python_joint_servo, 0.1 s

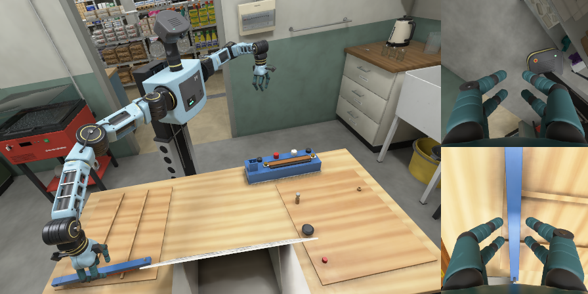R joints 80 109 -110 53 -68 69 -4, 119 -766 64, -1 0 -100, -55 83 1, 35, tips 19 -25 131, 19 26 131, -19 25 131, -19 -25 131. L joints 94 86 -80 125 -82 101 -65, 363 339 233, 0 0 -100, -26 -97 0, 24, tips 18 20 131, 19 -20 131, -19 -19 131, -19 20 131. Torso joints 717. Base. Camera 727 -879 770, -41 69 -60, 90 41 -14
right.servo_j([1.391, 1.910, -1.928, 0.931, -1.191, 1.198, -0.076])
right.gripper.move(0.035)
right.move_thumb(0.019, -0.025, 0.131)
right.move_index(0.019, 0.026, 0.131)
right.move_middle(-0.019, 0.025, 0.131)
right.move_ring(-0.019, -0.025, 0.131)
left.servo_j([1.638, 1.507, -1.402, 2.183, -1.428, 1.760, -1.143])
left.gripper.move(0.024)
left.move_thumb(0.018, 0.020, 0.131)
left.move_index(0.019, -0.020, 0.131)
left.move_middle(-0.019, -0.019, 0.131)
left.move_ring(-0.019, 0.020, 0.131)
torso.move(0.717)
base.move(0.000, 0.000, 0.000)

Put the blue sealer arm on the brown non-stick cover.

right.servo_j([1.411, 1.881, -2.003, 0.900, -1.147, 1.161, -0.094])
right.move_index(0.019, 0.025, 0.131)
right.move_middle(-0.019, 0.026, 0.131)
right.move_ring(-0.019, -0.026, 0.131)
left.gripper.move(0.023)
left.move_ring(-0.019, 0.019, 0.131)
